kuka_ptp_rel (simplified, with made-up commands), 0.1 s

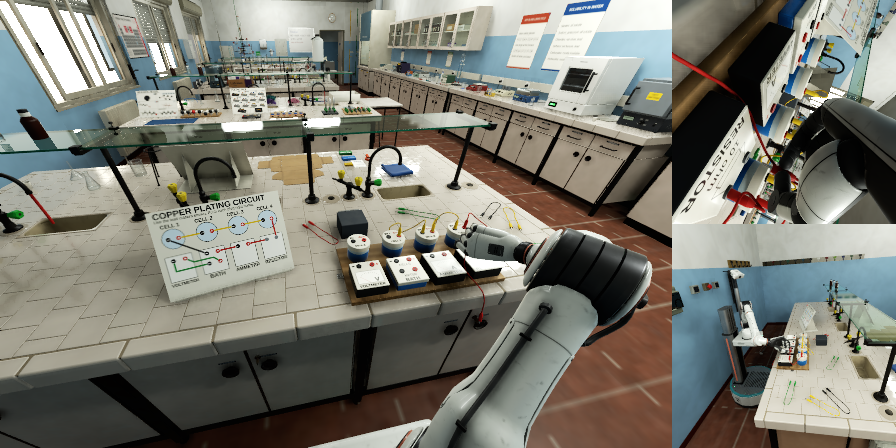R joints 59 39 88 57 83 134, 633 -474 1021, 88 -32 -36, 32 95 -5, 0, tips 25 52 155, 26 78 157, 9 64 90, -14 61 80, -31 60 73. Torso joints 516. Base. Camera 27 138 1599, 80 -15 -59, -18 -98 0

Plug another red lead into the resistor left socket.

PTP_REL {A1 0.13, A2 0.34, A3 0.25, A4 0.53, A5 0.32, A6 -1.20}
GRIP(0.4)
